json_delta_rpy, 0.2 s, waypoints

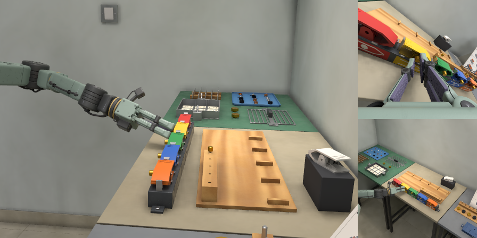R 809 -138 48, 79 -53 -30, -29 -77 57, 11. Base. Camera 584 -1164 350, 24 94 -25, 97 -24 1

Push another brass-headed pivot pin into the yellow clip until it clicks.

{"arm": {"position": {"x": 2.3, "y": -1.0, "z": -1.5}, "rotation": {"roll": 0.2, "pitch": 0.2, "yaw": 0.1}, "grip": 0.00}, "base": {"forward": 0.2, "left": -0.1, "turn_left": 0.0}}
